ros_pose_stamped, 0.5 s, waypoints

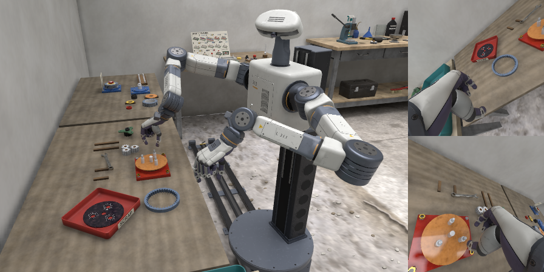R 571 -156 101, 0 0 -100, 72 -69 0, 24, tips 15 20 125, 15 74 125, 6 44 74, -10 40 66, -21 39 60. L 495 277 163, 0 -1 -100, -98 18 0, 32, tips 15 -15 124, 15 -79 125, 6 -43 74, -10 -41 66, -21 -39 60. Base. Camera 835 1022 705, -36 -83 -44, -92 40 -1
right_pose: {position: {x: 0.5709, y: -0.1557, z: 0.1013}, orientation: {x: -0.920, y: -0.391, z: -0.001, w: 0.001}}
right_gripper: {position: 0.0240}
right_thumb: {thumb_x: 0.0150, thumb_y: 0.0198, thumb_z: 0.1246}
right_index: {index_x: 0.0153, index_y: 0.0740, index_z: 0.1252}
right_middle: {middle_x: 0.0062, middle_y: 0.0435, middle_z: 0.0740}
right_ring: {ring_x: -0.0097, ring_y: 0.0400, ring_z: 0.0661}
right_little: {little_x: -0.0213, little_y: 0.0389, little_z: 0.0596}
left_pose: {position: {x: 0.4950, y: 0.2767, z: 0.1634}, orientation: {x: 0.642, y: -0.767, z: 0.004, w: 0.002}}
left_gripper: {position: 0.0318}
left_thumb: {thumb_x: 0.0153, thumb_y: -0.0147, thumb_z: 0.1240}
left_index: {index_x: 0.0148, index_y: -0.0794, index_z: 0.1250}
left_middle: {middle_x: 0.0064, middle_y: -0.0434, middle_z: 0.0742}
left_ring: {ring_x: -0.0100, ring_y: -0.0407, ring_z: 0.0658}
left_little: {little_x: -0.0213, little_y: -0.0391, little_z: 0.0598}
base: {forward: 0.0000, left: 0.0000, turn_left: 0.000}

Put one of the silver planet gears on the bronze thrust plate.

right_pose: {position: {x: 0.6138, y: -0.2762, z: 0.0963}, orientation: {x: -0.994, y: -0.112, z: 0.001, w: -0.002}}
right_gripper: {position: 0.0319}
right_thumb: {thumb_x: 0.0150, thumb_y: 0.0142, thumb_z: 0.1244}
right_index: {index_x: 0.0153, index_y: 0.0789, index_z: 0.1250}
right_middle: {middle_x: 0.0061, middle_y: 0.0438, middle_z: 0.0740}
right_ring: {ring_x: -0.0098, ring_y: 0.0404, ring_z: 0.0660}
right_little: {little_x: -0.0205, little_y: 0.0388, little_z: 0.0591}
left_pose: {position: {x: 0.4950, y: 0.2765, z: 0.1631}, orientation: {x: 0.641, y: -0.767, z: 0.004, w: 0.002}}
left_thumb: {thumb_x: 0.0153, thumb_y: -0.0148, thumb_z: 0.1240}
left_index: {index_x: 0.0148, index_y: -0.0796, index_z: 0.1250}
left_middle: {middle_x: 0.0064, middle_y: -0.0435, middle_z: 0.0734}
left_little: {little_x: -0.0210, little_y: -0.0391, little_z: 0.0600}
